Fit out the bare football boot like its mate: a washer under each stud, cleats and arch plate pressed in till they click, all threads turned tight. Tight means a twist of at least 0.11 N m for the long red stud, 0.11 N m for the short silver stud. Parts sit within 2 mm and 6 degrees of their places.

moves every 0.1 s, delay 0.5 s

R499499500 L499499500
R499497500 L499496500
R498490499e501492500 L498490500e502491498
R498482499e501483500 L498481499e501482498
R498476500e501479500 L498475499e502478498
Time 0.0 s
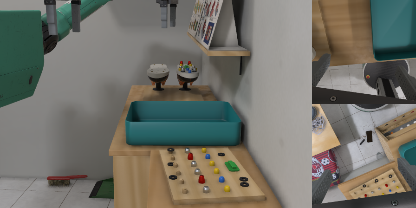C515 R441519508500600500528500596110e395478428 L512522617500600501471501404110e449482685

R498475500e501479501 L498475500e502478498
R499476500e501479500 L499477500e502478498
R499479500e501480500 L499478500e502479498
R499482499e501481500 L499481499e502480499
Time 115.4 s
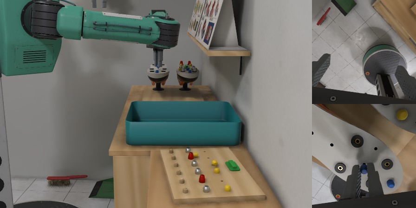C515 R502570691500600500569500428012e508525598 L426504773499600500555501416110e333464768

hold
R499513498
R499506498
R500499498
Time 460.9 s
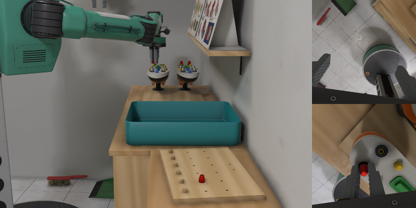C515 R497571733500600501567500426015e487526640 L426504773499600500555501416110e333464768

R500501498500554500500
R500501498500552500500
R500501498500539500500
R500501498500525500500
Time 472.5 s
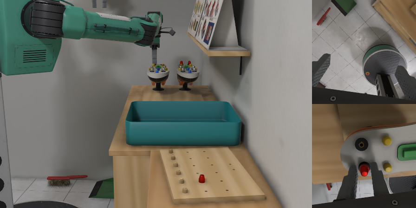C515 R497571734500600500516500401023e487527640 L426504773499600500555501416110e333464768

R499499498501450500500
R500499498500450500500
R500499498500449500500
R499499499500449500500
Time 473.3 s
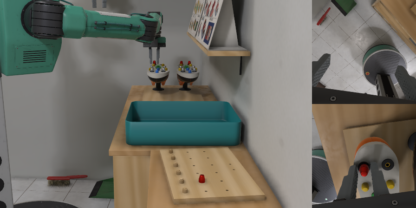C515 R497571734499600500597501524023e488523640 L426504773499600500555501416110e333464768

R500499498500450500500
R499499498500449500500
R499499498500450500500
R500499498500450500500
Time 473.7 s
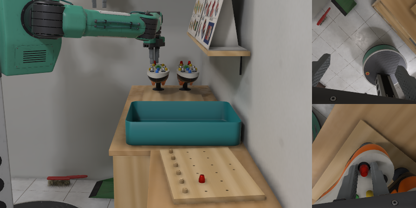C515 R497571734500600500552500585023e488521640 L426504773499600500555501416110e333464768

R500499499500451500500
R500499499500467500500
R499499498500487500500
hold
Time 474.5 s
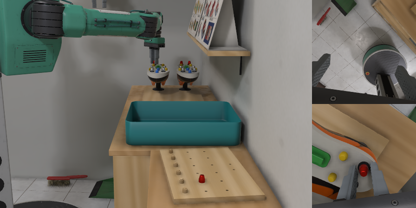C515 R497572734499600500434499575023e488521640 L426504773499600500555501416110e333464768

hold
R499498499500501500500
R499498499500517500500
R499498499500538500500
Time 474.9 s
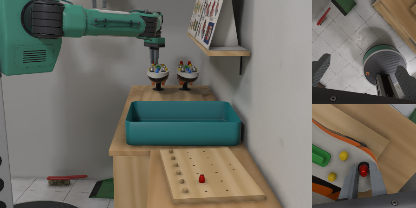C515 R497572733499600500435500576015e488521640 L426504773499600500555501416110e333464768

R499498499501548500500
R499498499501550500500
R499498499500551500500
R499498499500550500500
R499498499501539500500
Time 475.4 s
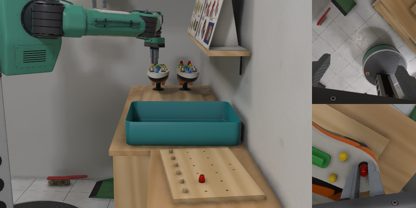C515 R497572733499600500450500587015e488521640 L426504773499600500555501416110e333464768

R499498499501525500500
R499498499500518500500
R499498499500517500500
R499498499501517500500e498505502
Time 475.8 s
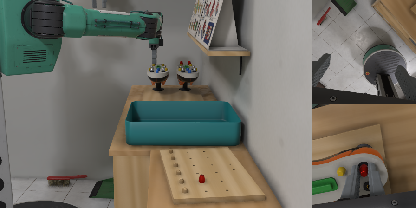C515 R497572733499600500525500597015e488521640 L426504773499600500555501416110e333464768

R499498499501517500500
R499498498500528500500
R499498499500542500500
R499498499500548500500
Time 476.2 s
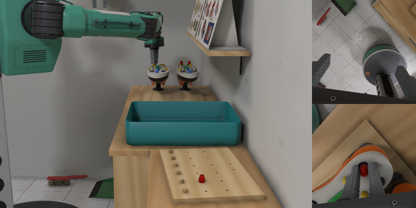C515 R497572734499600500558500582015e488522640 L426504773499600500555501416110e333464768

R499498499501549500500
R499498499501539500500
R499498498500525500500
R499498498500518500500
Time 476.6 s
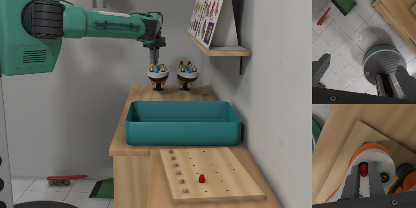C515 R497572734499600500586501551015e488523640 L426504773499600500555501416110e333464768

R499498499500517500500
R499498499500517500500
R499498499500517500500
R499498498500528500500
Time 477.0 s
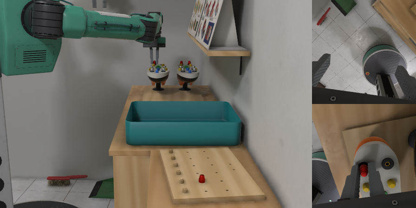C515 R497572734499600501599501489015e488524640 L426504773499600500555501416110e333464768

R499498498500542500500
R499498498500548500500e496506503
R499498498500549500500
R499498499500539500500
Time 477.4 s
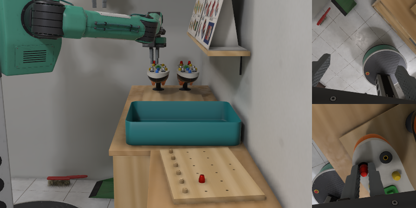C515 R497572734500600500593501463015e487524640 L426504773499600500555501416110e333464768

R499498499500525500500
R499498499500518500500
R499498499500517500500
R499498498500517500500
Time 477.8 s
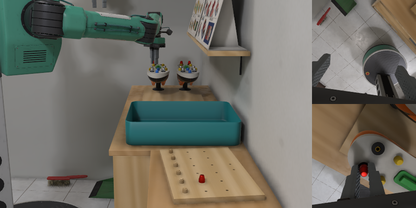C515 R497572734500600500553500415015e487526640 L426504773499600500555501416110e333464768

R499498498500518500500
R499498498500528500500
R499498499501541500500
R499498499500548500500
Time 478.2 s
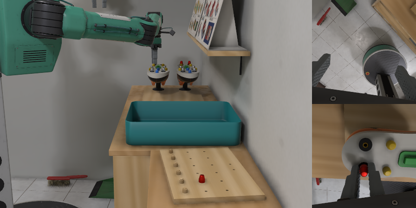C515 R497572733500600500520500402015e487527641 L426504773499600500555501416110e333464768

R499498499500549500500
R499498499500539500500
R499498499500526500500
R499498499501519500500e497504503
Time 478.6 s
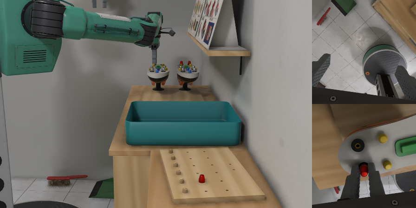C515 R497572733500600500478500403015e486528641 L426504773499600500555501416110e333464768

R499498499501516500500
R499498499500516500500
R499498499500516500500
R499498499501511500500
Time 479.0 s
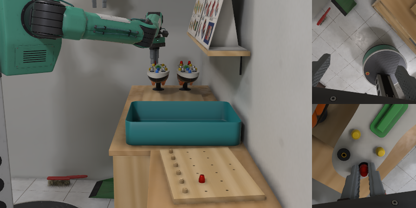C515 R497572733499600500424499435015e486529641 L426504773499600500555501416110e333464768

hold
hold
R499498499500499500510
R499498499500499500508
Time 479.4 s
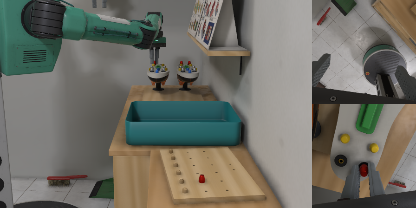C515 R497572733499600499409499458015e485530641 L426504773499600500555501416110e333464768

hold
hold
R500500498501499500500
R500499498501483500500
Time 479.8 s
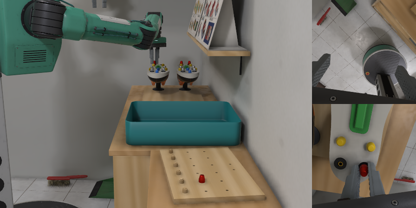C515 R497572733499600500407499464015e485530642 L426504773499600500555501416110e333464768

R500499498500462500500
R500499498500451500500
R499499498500449500500
R500498498500450499500
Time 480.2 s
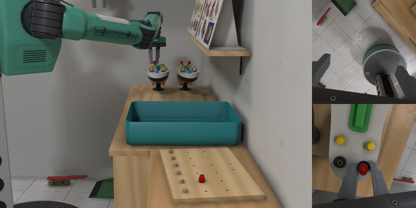C515 R497571734499600500407499463023e485530641 L426504773499600500555501416110e333464768

R500498499500449499500
R499499499500449500500
R499499498500449500500e499499502
R500499498500449500500
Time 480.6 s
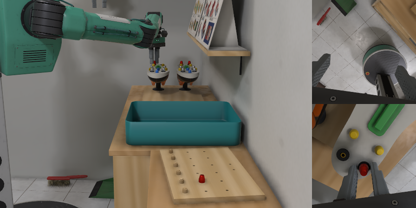C515 R497572734499600500442500418023e486528641 L426504773499600500555501416110e333464768

R499499498500449500500
R499498499500450500500
R500498499500449500500
R500499499500449500500
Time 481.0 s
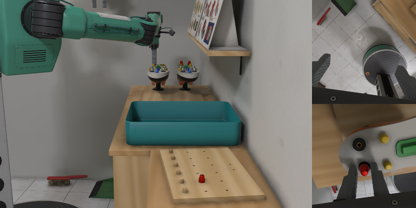C515 R497572734500600500517500401023e487526640 L426504773499600500555501416110e333464768

R500500498500450500500
R499499498500449500500
R499498498500449500500
R500498498500449500500
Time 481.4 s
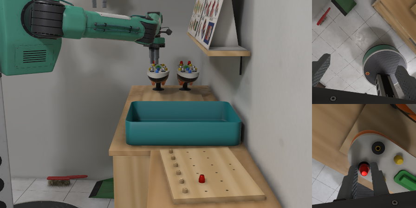C515 R497571734500600500581500442023e487524640 L426504773499600500555501416110e333464768

R500499498500449500500e498500503
R500499498500450500500
R499499499500449500500
R499498499500449500500
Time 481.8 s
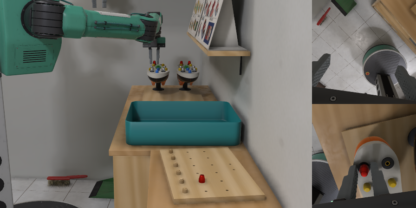C515 R497572734500600500599500516023e488523640 L426504773499600500555501416110e333464768

R499499498500449500500
R500499498500449500500
R500499498500449500500
R500499498500449500500
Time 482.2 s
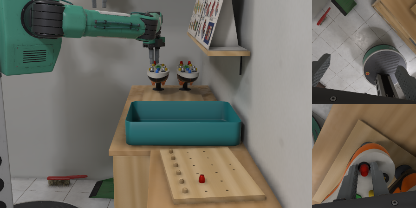C515 R497571734500600501559500581023e488522640 L426504773499600500555501416110e333464768

R500499498500451500500
R499499499500467500500
R499499499500487500500
hold
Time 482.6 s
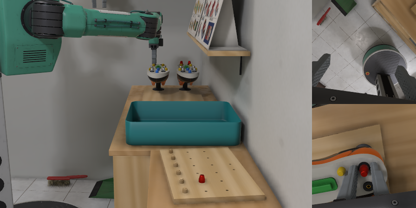C515 R497571734500600501494499600023e488521640 L426504773499600500555501416110e333464768

hold
R500498498500501500477
hold
hold
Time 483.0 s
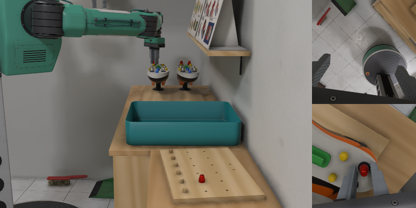C515 R497572734499600500432499573023e488520640 L426504773499600500555501416110e333464768

hold
R499499499500508500500e496505504
R499499499500528500500
R499499499500544500500
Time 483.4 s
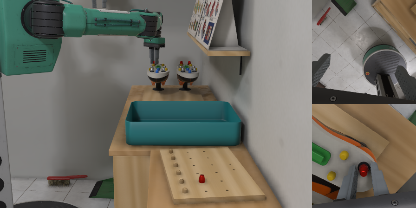C515 R497571733499600500432499573015e488520640 L426504773499600500555501416110e333464768

R499499499500550500500
R499499499500551500500
R499499499500551500500
R499499499500551500500
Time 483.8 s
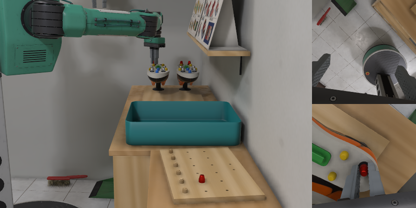C515 R497571733499600500436499577015e488520640 L426504773499600500555501416110e333464768

R499499498500551500500
R499499498500551500500
R499499498500551500500
R499499499500545500500
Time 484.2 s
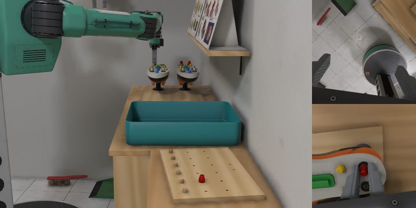C515 R497571733499600500513500599015e488522640 L426504773499600500555501416110e333464768

R499499499500532500500
R499499499501521500500
R499499499500517500500
R499499498500517500500e497505503
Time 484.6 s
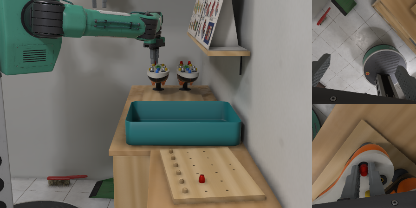C515 R497572734499600500579500561015e488522640 L426504773499600500555501416110e333464768

R499499498501517500500
R499499498500522500500
R499499498500535500500
R499499499500546500500
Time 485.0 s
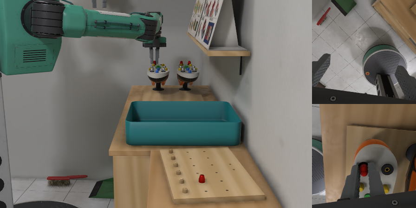C515 R497572734499600501598501520015e488523640 L426504773499600500555501416110e333464768

R499499499500550500500
R499499498500545500500
R499499498500532500500
R499499498500521500500
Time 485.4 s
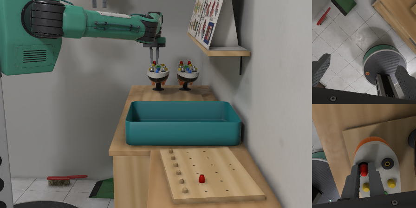C515 R497572734500600500599501486015e487524640 L426504773499600500555501416110e333464768

R499499498500518500500
R499499499500517500500
R499499499500516500500
R499499499500522500500
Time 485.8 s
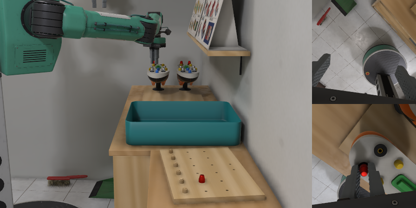C515 R497572734500600500568500426015e487525640 L426504773499600500555501416110e333464768

R499499498500535500500
R499499498500546500500
R499499498500550500500e496506503
R499499498500551500500
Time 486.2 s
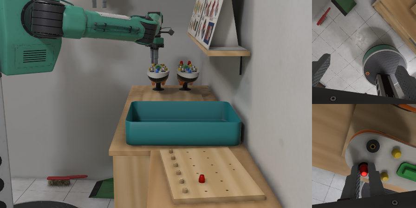C515 R497572734500600500548500412015e487525640 L426504773499600500555501416110e333464768

R499499499500551500500
R499499499500551500500
R499499499500551500500
R499499499500543500500
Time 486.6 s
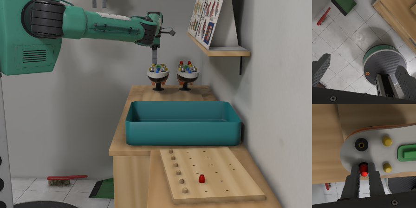C515 R497572733500600500488500401015e486527641 L426504773499600500555501416110e333464768

R499499499500523500500
hold
hold
R499499499500499500510
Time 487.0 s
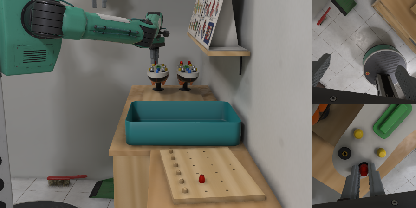C515 R497572733499600500422499438015e486529641 L426504772499600500555501416110e333464768

R499499499500499500508
R500499498500498500500
R500499497501482500500
R500499497501462500500
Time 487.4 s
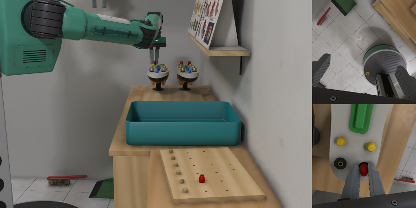C515 R497572733499600500407499464015e485529641 L426504773499600500555501416110e333464768

R500499498500452500500e498498503
R499498499500449500500
R499499499500448500500
R500499499500448499500
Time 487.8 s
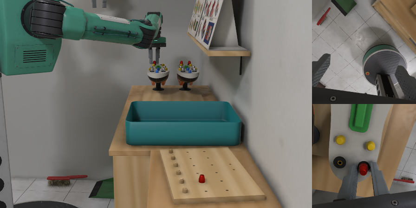C515 R497572734499600500409499459023e486529641 L425504773499600500555501416110e333464768

R500499498500449499500
R500498498500449500500
R500499498500449500500
R499499499500448500500
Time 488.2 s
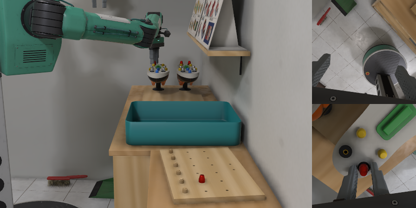C515 R497572734499600500459500409023e486528641 L426504773499600500555501416110e333464768

R499498499500449500500
R500498499500449500500
R500499498500449500500e498501502
R500499498500449500500
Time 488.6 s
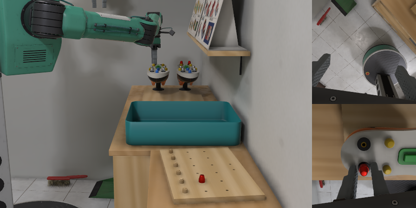C515 R497572733500600500537500407023e487525640 L426504773499600500555501416110e333464768

R499500498500448500500
R499499498500448500500
R499499498500449500500
R500499499500449500500
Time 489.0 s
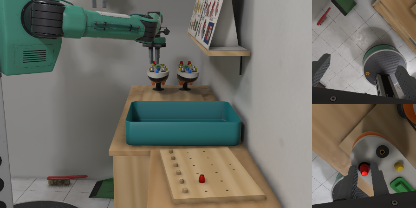C515 R497572734500600500587500451023e487524640 L426504773499600500555501416110e333464768

R500498499500449500500
R499498498500449500500
R500499498500449500500
R500499498500449500500
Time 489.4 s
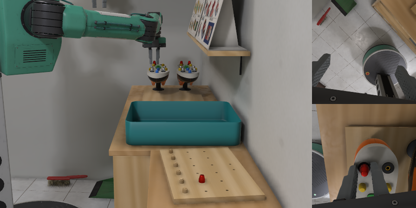C515 R497572733500600501593500538023e488523640 L426504773499600500555501416110e333464768

R499499499500449500500
R499499499500449500500
R500499498500448500500e497503505
R500499498500450500500
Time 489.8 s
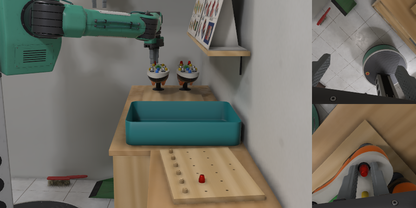C515 R497572734500600501539500592023e488521640 L426504773499600500555501416110e333464768

R499499498500467500500
R499498498500487500500
R500499498
hold
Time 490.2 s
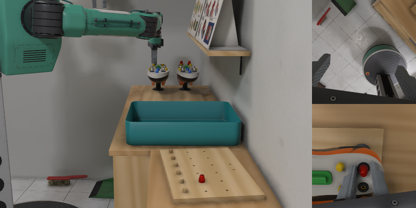C515 R497572734499600501462499593023e488521640 L426504773499600500555501416110e333464768

hold
hold
R499499499500500500477
hold
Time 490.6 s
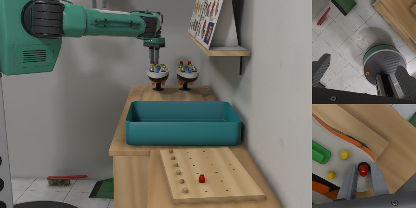C515 R497572733499600500429499570023e488521640 L426504773499600500555501416110e333464768

hold
hold
R499499499500509500500
R499499499500530500500
R499499499500546500500
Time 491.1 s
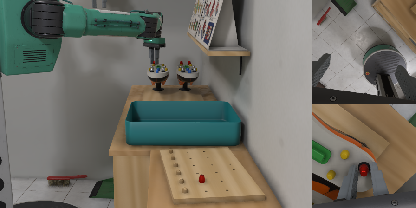C515 R497572733499600500429499570015e488521640 L426504773499600500555501416110e333464768

R499499499500552500500
R499499499500553500500
R499499499500554500500
R499499499500554500500
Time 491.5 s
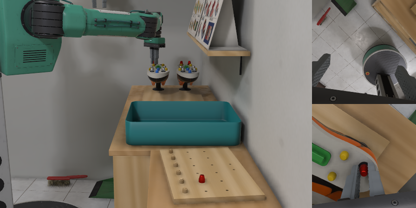C515 R497572733499600500445500583014e488521640 L426504772499600500555501416110e333464768

R499499499500553500500
R499499498500553500500
R499499499501553500500
R499499499500553500500
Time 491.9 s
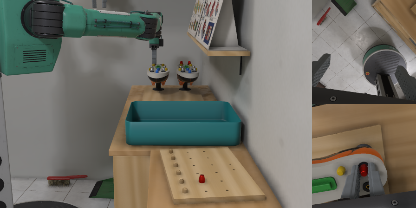C515 R497572733499600500523500597014e488522640 L426504773499600500555501416110e333464768

R499499498500554500500
R499499499501554500500e497508503
R499499498501553500500
R499499498501553500500
